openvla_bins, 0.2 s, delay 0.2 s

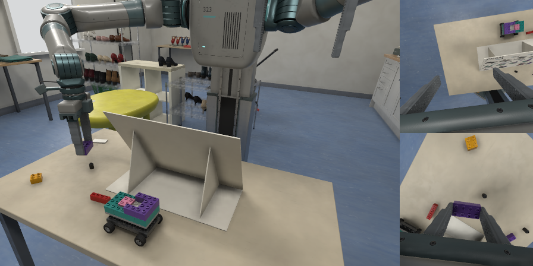R -384 43 778, -3 90 43, -7 -43 90, 63. L 179 -161 439, -3 91 42, -92 -19 34, 128. Base. Camera 1249, 3 -91 -42

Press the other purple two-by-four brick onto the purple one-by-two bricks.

141 129 94 128 140 133 91 128 128 128 128 128 128 255 128 128 128
